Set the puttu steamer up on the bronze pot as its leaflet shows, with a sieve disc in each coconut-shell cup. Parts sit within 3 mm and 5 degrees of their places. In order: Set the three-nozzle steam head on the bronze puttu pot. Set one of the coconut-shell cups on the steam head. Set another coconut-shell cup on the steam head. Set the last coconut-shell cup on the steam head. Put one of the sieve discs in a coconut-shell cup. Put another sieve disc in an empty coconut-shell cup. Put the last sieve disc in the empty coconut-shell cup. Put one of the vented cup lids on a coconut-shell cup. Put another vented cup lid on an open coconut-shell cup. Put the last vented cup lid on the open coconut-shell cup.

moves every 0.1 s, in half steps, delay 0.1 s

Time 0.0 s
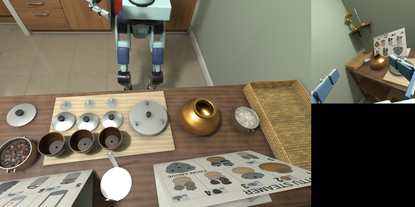C558 R476590417583506444444518419138e451508483

hold
R504506491501502502500
R508514477504504505500
R516526460507508509500
R522538444510512514496
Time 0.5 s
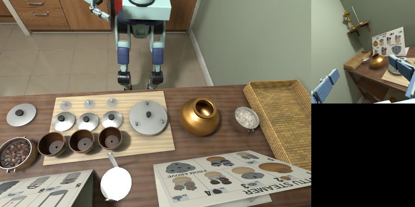C558 R478593413581510442441518421138e452508482

R526546430513514517500
R529550424516516519486
R529552419516518519500
R529552419516520519485
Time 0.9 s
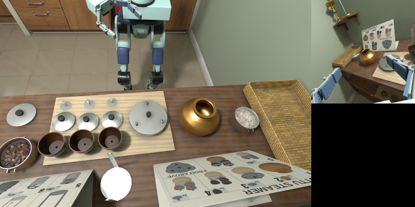C558 R484603396572526436431518430124e456507476

R529554417516520519500
R529554419514518521483
R529552419514518521500
R529552419516520520483
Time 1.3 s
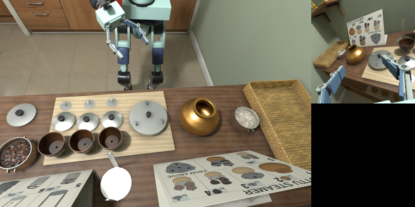C558 R491615379559543431420514441102e460509468

R529554419516520520500
R529554417514518521484
R529552417514518519500
R529552419516518519483
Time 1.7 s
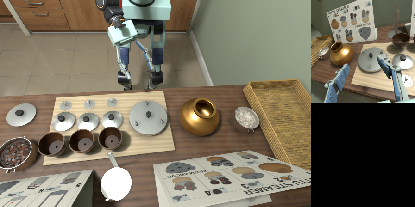C558 R497627361543558430412508453080e465512456

R527548426514518519500
R524544435511516518472
R520534451510512514500
R513522465507508509500
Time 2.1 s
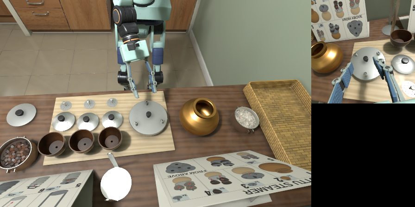C558 R503637347528569433407502463051e475517444

R507510479504506505500
hold
R499500498
hold
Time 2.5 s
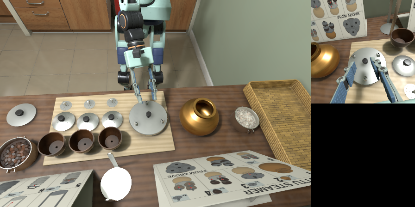C558 R503638344525570433406500466047e478518442

hold
R502508493
R504520484
R508536475
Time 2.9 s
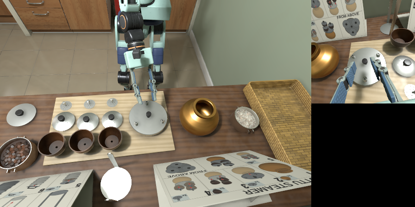C558 R504640343525570433406500466047e479520440

R507546467498500501500
R510548468e507542457
R506542476e503536466
R504534484500500500500e508528475
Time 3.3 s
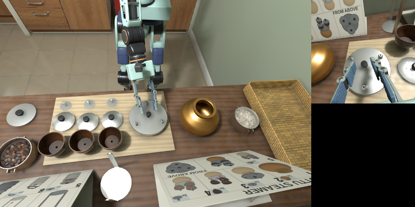C558 R506650336525570433406500465047e480528432

R504528491
R503518495
R501508498
hold
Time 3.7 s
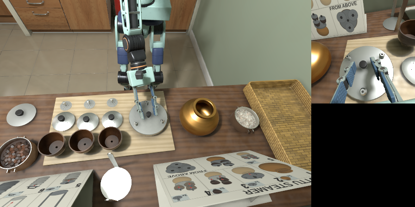C558 R506654335525570433406500465047e481532429

R500500500500500500463
hold
hold
hold
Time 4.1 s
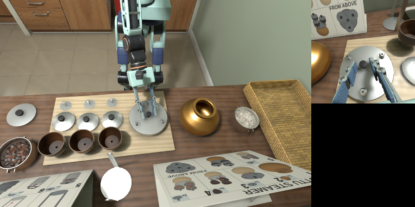C558 R506654335525570433406500465028e481532429

hold
hold
hold
hold
R500484500
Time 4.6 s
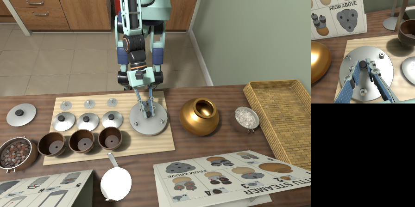C558 R506654335525570433406500465021e481532429

R500466500
R499444498
R502428499
R506416500
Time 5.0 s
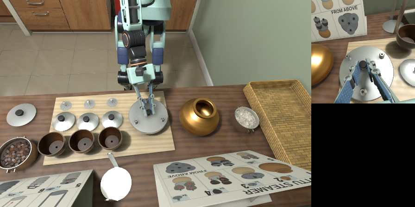C558 R506646335525570433406500465021e479525434

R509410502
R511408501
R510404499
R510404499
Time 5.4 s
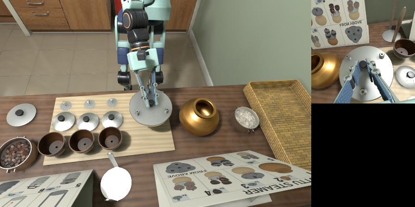C558 R508627335524570433406500465021e473517445

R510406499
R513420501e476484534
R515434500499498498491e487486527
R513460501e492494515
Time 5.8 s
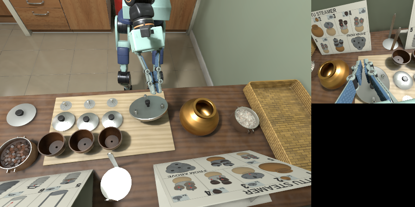C558 R511608335525570433406500465009e467513453

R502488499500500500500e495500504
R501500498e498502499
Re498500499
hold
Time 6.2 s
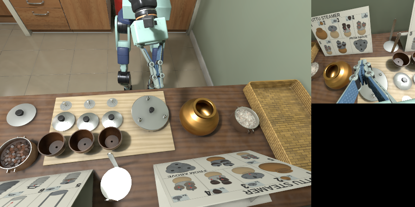C558 R512604335525570433406500465000e466513454

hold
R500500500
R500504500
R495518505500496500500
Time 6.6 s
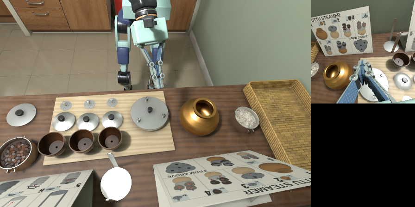C558 R512604335525570433406500465000e466513454

R491538513500492500500
R483562519500488500500
R480580524500482500510
R476592527500480500508
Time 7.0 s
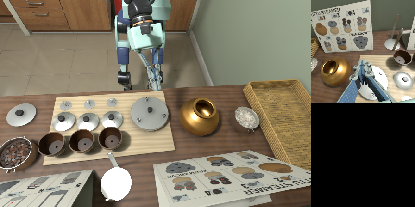C558 R509615338529570435409499458000e458519451

R475594528500480500517
R478586527502482499500
R480574524502484499538
R486554518500488500500
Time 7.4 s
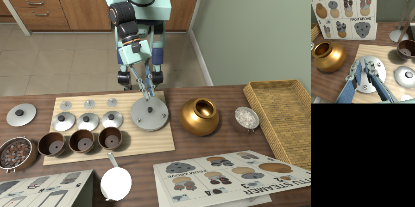C558 R504634344539570440416500446019e444531446

R491538513500492500500
R495518505
hold
hold
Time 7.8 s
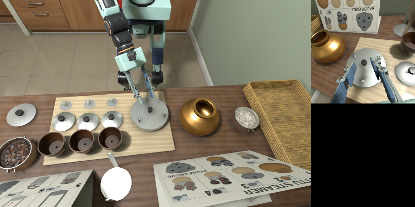C558 R503641346542570442419500441047e439536446

R502502499
R507512494
R511522487
R516534481
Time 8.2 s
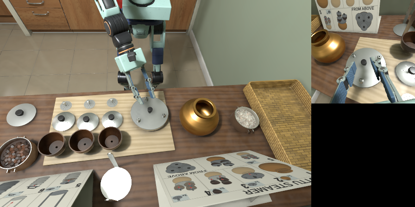C558 R504642345542570442419500441047e441537443

R517540481
R516538483
R511532487
R506526490
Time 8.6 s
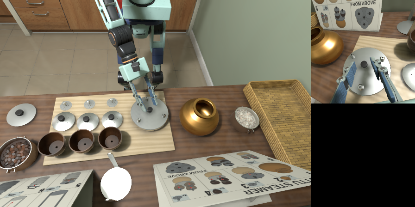C558 R507651342542570443419500441047e447540436

R505522495
R503514497
hold
hold
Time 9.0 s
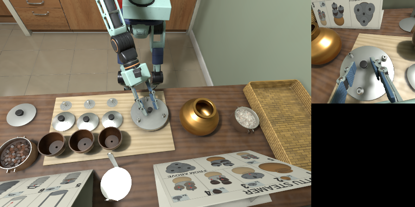C558 R508654340542570442419500441047e449541433

R498500501500500500464
hold
R500500500
hold
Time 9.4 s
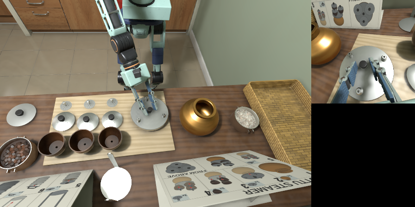C558 R508654340542570442419500441026e449541434

hold
hold
hold
hold
R500484500
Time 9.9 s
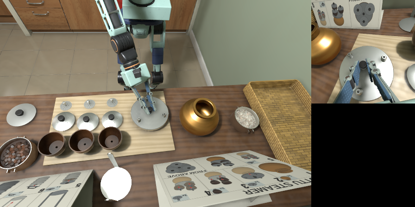C558 R508654340542570442419500441021e449542434

R500466500
R500444500
R502432501
R506418500500502500500
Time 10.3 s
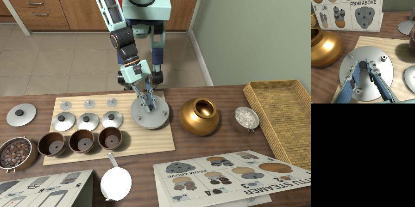C558 R508646340541571443419500442021e445538439

R508410500e496464537
R512404499498504499500e498462538
R512404499e498468536
R510406499499502498500e497472534
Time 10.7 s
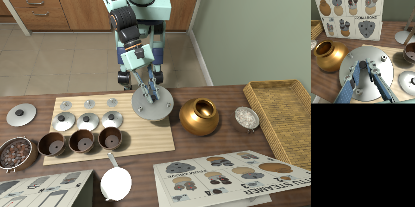C558 R510627340540571441418500443021e445530447

R512406499499502498500e498476532
R512418499e503480524
R514432498500502500500e505482517
R514450498
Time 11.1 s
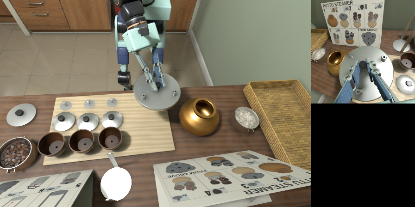C558 R513608340539571441417500445021e446525453

R512470499498502501500
R508486500498502499500
hold
hold
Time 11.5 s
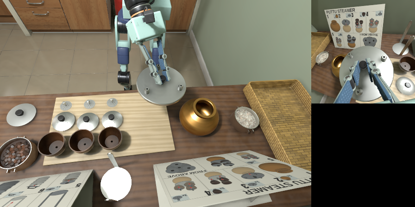C558 R515602340538570440416500446021e447523454

hold
R518498499
R541498497
R567498494500502500500
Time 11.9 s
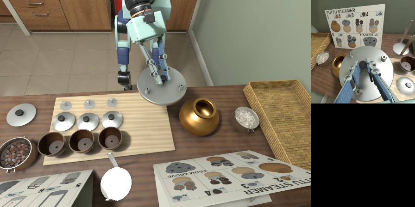C558 R517603340539570440416500446021e450522452

R585498493500504500500
R597498492
R604500492498502501500
R600510493498504501500
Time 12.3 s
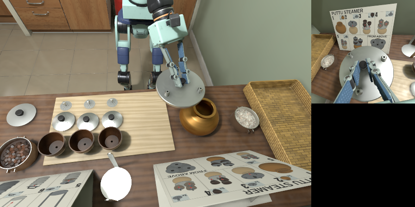C558 R536603338538570440415500447021e468518446

R593520493
R578534495500502500500
R555546495500502500500
R537556498
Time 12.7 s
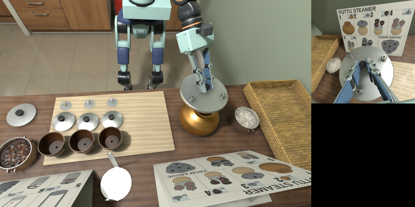C558 R555609336536570439414500449021e486518441

R527560499
R518560499500502500500
R515556500
R509544502
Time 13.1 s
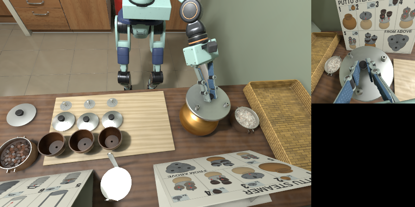C558 R561622336536570439414501450021e501520439

R502534501
R500526500
R498520501
hold
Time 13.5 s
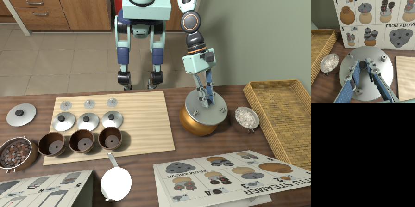C558 R561629336536570439413500450021e509522439

R501502502
hold
hold
R500504500501500502519
hold
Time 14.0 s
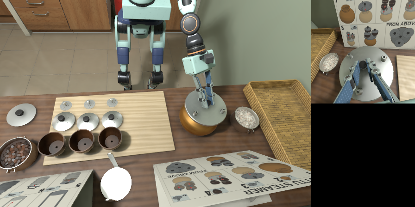C558 R561630336536570438413500450021e510522439

hold
hold
hold
hold
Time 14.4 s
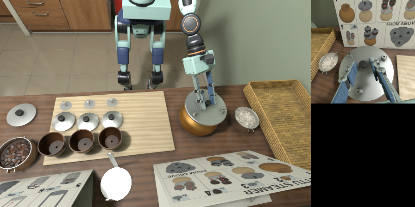C558 R562630336535570439413500450040e510522439

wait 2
R500480500
R498460499
R486442495499502498500
R473436493499508498500
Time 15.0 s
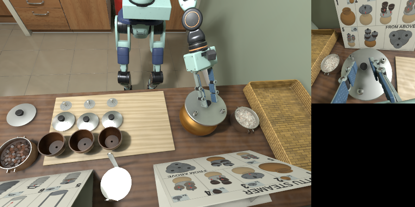C558 R560623336535570438413500451040e501520439

R446444486500520500500
R423456478500530500503e507474533
R410466473498534501503e522478533
R407472472498536499512e522484525
